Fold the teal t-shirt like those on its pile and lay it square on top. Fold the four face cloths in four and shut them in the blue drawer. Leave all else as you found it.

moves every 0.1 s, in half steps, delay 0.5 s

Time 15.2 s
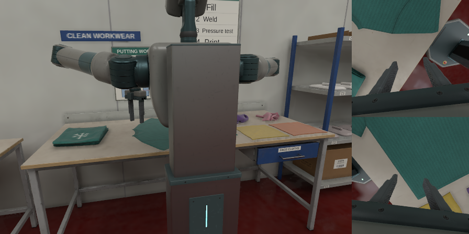C514 R559584602500600499543501590070e635511559 L445584544500600500574500433070e369493522

R579566501500460500500 L573570500500538498500
R577566501502460500495 L571570500500540500495
R573562500502462498500 L567564499500536498500
R563554500502466498500e516510481 L559556499502532498500
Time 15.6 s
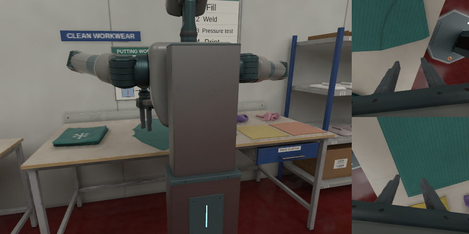C514 R573596602500600500520500598057e643515552 L458596544499600500556500417057e381500535

R551542500500474498500 L547544499502526498500
R535528501500482500500 L533532498500520500500
R520516500500490500500 L518518500
R509506498502494500497 L509508498500504500497
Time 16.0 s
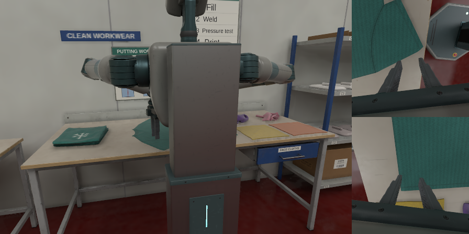C514 R586608602499600499496501600046e648519546 L470608545500600500536500407046e393510545

R503500496502498500497 L500500498500500498497
L498498498
hold
hold
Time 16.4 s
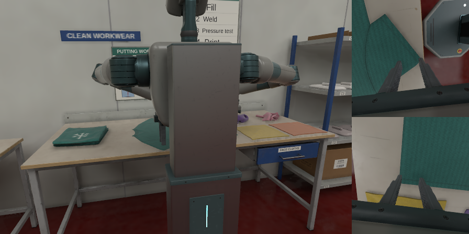C514 R595615603500600499481501598046e650520544 L478615545500600500522500402046e401515549

hold
hold
hold
hold
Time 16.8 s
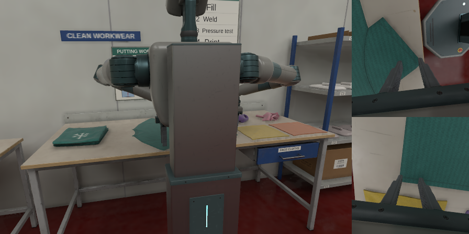C514 R596616603499600500479500598043e650520543 L479616545500600500521500402043e401515549

R495494497 L497498495
hold
L497498495
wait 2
R500506498 L496508499
R500518500500500498500 L492518500502502500500e502506500
R500526500 L490526500
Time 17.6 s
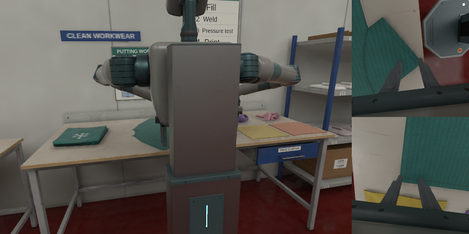C514 R595616603499600500479500598043e650520543 L479616545500600500521500402043e401515548

R500526500 L490526500
R502518500 L492518500
L494510499
hold
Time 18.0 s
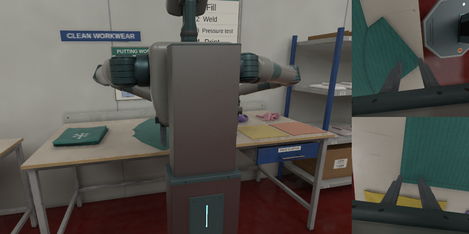C514 R596617603499600500479500598043e650520543 L478617545500600500521500402043e400516548

hold
hold
hold
R498500498 L498500498
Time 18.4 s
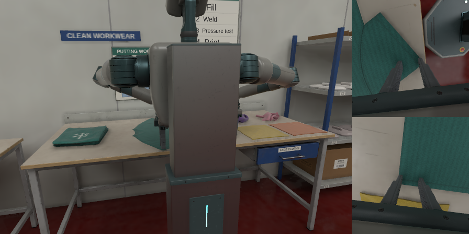C514 R596621603500600500479500598043e649522544 L477621545500600500520500402043e400517548

R498502498 L498502498
R498504498
R498504498 L500504498
R498504498 L500504498
R498504498 L500504498
L498504498
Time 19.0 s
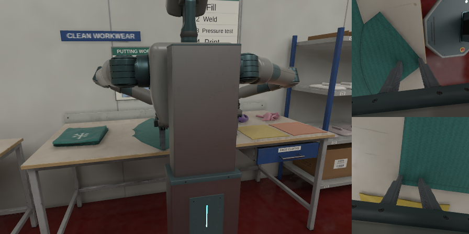C514 R596621603500600500479500598043e649522544 L477621545500600500520500402043e400518548

hold
hold
hold
hold
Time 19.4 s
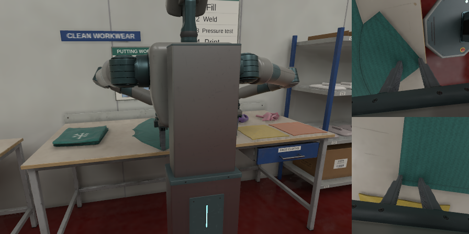C514 R596622603500600500479500598043e649523544 L477622545500600500520500402043e400518548

R498504498498500500493 L498504498500500502493
R498504500 L498502502
R498504502498500500494 L497504504500500500490
R497502504 L497504505500500500495
R497502504500500500494 L497502505500500500497
R497504505 L496502507
R497504505500500500495 L496504507502500500493
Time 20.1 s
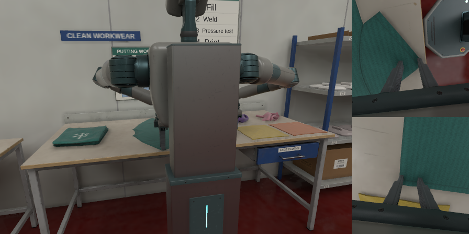C514 R596622603500600500479500598036e649523545 L477622545500600500520500402036e401518548

R496504507 L496504507
R499502506500500500494 L497502505500500500495
R498502508 L496504507
R499504506500500500495 L496504507500500500495
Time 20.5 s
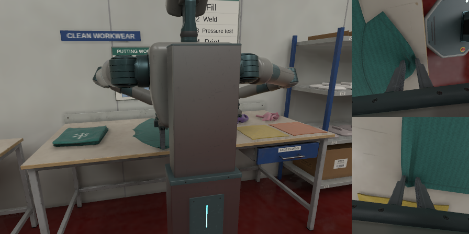C514 R595622604500600500479500598025e648523545 L477622546500600500520500402026e400518548

R498504508 L496504507
R499504506500500500497 L496502507502500500496
R496502507 L496504507
R497502505 L496504507
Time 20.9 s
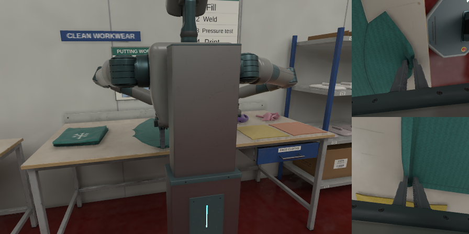C514 R595622605500600500480500598014e648523546 L477622548500600500520500402015e400518548

R497504505
hold
R498502502 L496504501
hold
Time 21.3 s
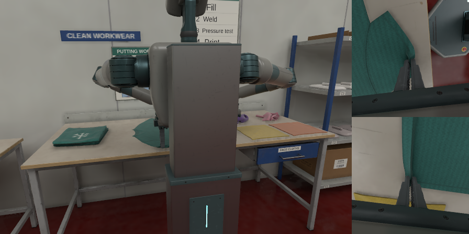C514 R595622607500600500480500598005e647523547 L476622549500600501520501402005e400517548

hold
R498504500
hold
hold
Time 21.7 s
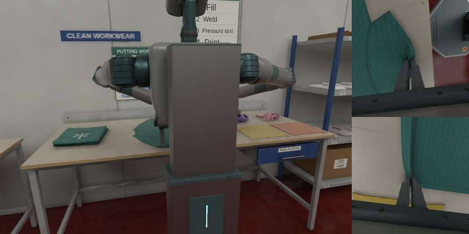C514 R595622608500600500480500598005e646523547 L476622550500600501520501402005e400517548

R498502500
hold
hold
R498504500
hold
hold
R498502500
hold
hold
R498504500
hold
hold
R500502498
hold
hold
R498504500
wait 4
L498506500
R500502498
L498504500
hold
R498504500
hold
hold
hold
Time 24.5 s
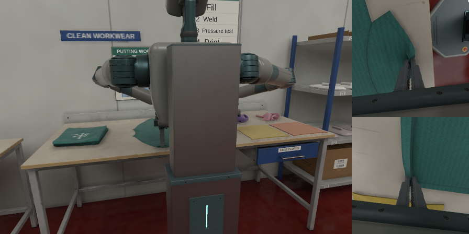C514 R595622608500600500479500598005e646523547 L476622550500600501520501402005e400517548

hold
hold
R500502498
hold
hold
R498504500
hold
hold
hold
hold
R500502498
hold
hold
R498504500
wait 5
R501496496 L498498498500498500500
R502490492 L499492494
R503484486 L501486486
R504482480 L502484478
R505484473 L504486470498500500500
R507490465 L505492466
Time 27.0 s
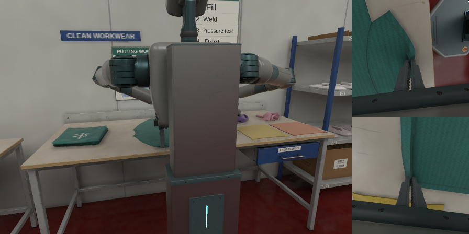C514 R595622608500600500480500598005e646523547 L476622550500600501520501402005e400517548

R508494461 L506496460
R508496459 L508498459
R509498455 L509498455
R509498453 L510498451
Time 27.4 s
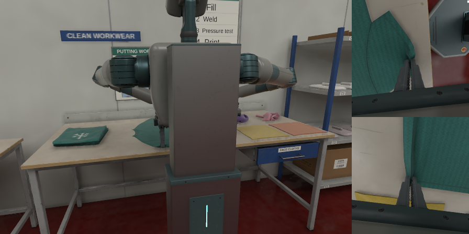C514 R595620606500600500479500598005e649522545 L477620548500600500521500402005e400516548

R510498449 L508498449
R510496447 L509500447
R511496443 L511500443
R512498441 L512500439e521518508
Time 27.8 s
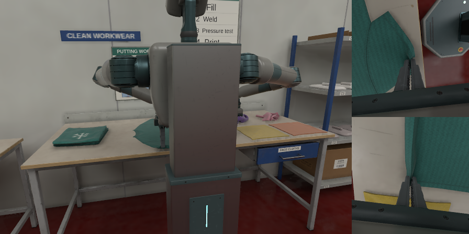C514 R597619600500600500480500598005e652522541 L478619542500600500521500402005e400518548

R512498437 L512498437
R511498435 L513498435
R511498435 L512498437
R510498441 L512500439
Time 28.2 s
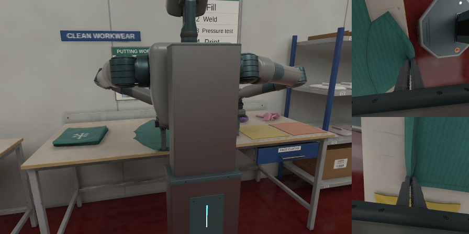C514 R599619591500600500479500598005e657521535 L479619533500600500521500402005e402521549

R508498451 L510500451
R507498463 L507500463
R503498476 L504500478
L500498488
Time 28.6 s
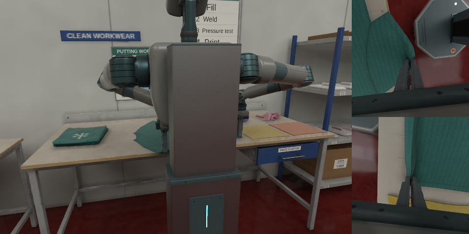C514 R601619581500600500479500598005e661520528 L482619523500600500521500402005e407525550

hold
hold
hold
hold
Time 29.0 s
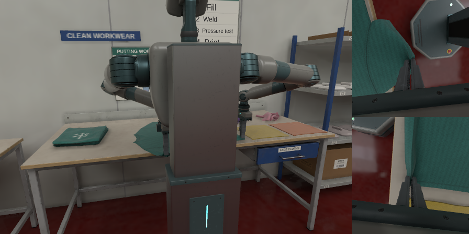C514 R602619573500600500479500598005e664519523 L483619515500600500521500402005e410529551

hold
hold
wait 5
R500494500 L498490500
R500492500498500500500 L497478504
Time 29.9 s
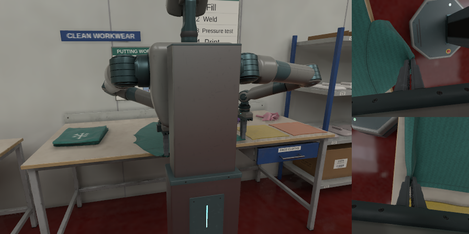C514 R602619572500600500479500598005e664519523 L483619515500600499521500402005e410529551

R498488502 L496460511
R497486504496500499500e491494516 L497446518
R496482507494500499500 L493434523
R496480509494500499500 L492426529
R496480509493500496500 L491426535
R496480509495500497500 L490428539
R496482511495500497500 L489436543502500500500
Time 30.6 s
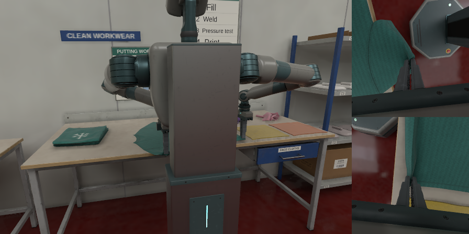C514 R602618573500600499479501598005e663519524 L483615516500600500521500402005e409524551

R496484511492500498500 L489442545e472430488
R495486513490500498500 L488448549498500500500e467438483
R495486513486500497500 L488454553492500498500e465446479
R495486515486500497500 L484456558488500498500
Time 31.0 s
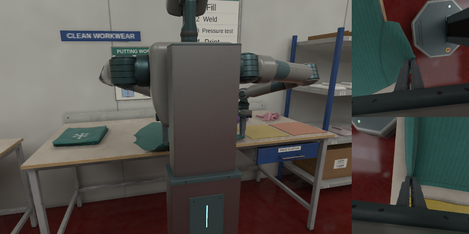C514 R602615575501600495480505598005e662518527 L482603521500600500521500402005e406511551

R495486517485500495500 L484458562487500495500
R495486517485500495500 L483460566487500495500
R492486519483500495500 L482462570489500496500
R494488519482500497500 L482468572488500498500
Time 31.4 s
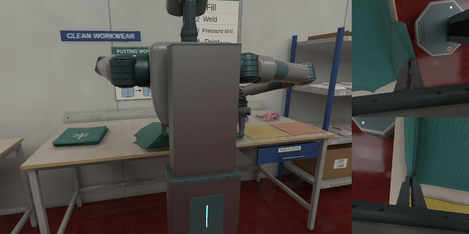C514 R601613577502599490480510597005e660518531 L480593530500600499521499402005e401500549

R494490521482500497500 L481472574488500498500
R494492519484500497500 L483478574488500498500
R492492519485500495500 L482484572488498498500
R495494517485500495500 L482492570486498497500
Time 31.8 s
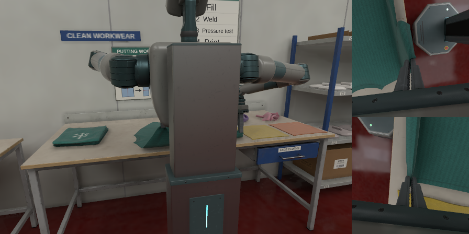C514 R601611580504598481480520596005e655518537 L478586541502600491520491403005e395495545

R495496517483500495500 L482498570486500497500e514514511
R494500519483500495500 L482508570486500497500e518520514
R494502519482500497500 L482516572488500498500e523524517
R494504519482500497500 L482524572489500496500e527536520
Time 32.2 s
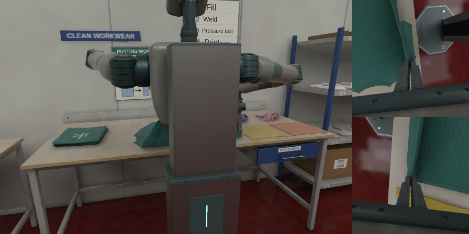C514 R600610584506595471480530593005e650519544 L475582554503599484520483403005e393495544

R495504517482500497500 L482528572489500496500e534538523
R495504517485500495500 L482534568488500498500
R495504517485500495500 L483538566488500498500
R495504517485500495500e443514542 L483540564488500498500
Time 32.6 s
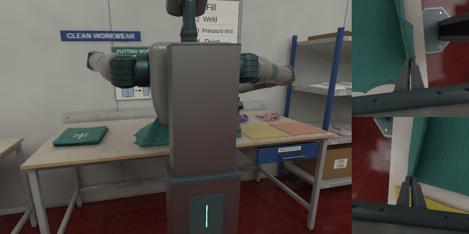C514 R599609588508592461481540590005e643521551 L473582566505597475520474405005e396498546

R493504515483500495500e441510539 L484542560488500498500
R495506513485498495500 L485544554490500498500
R495508513485498495500 L486548550492500498500
R496508511487500495500 L489550547494500499500
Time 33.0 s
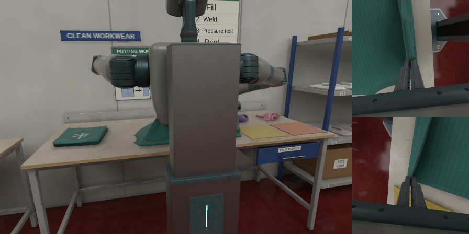C514 R598611591510587452482549585005e636523557 L470587579507594467520467408005e401505549

R496510511486500497500 L489556545496500499500
R496512509486500497500 L488562540496500499500
R496512509486500497500 L489568537
R496512507487500495500 L489566533498500500500
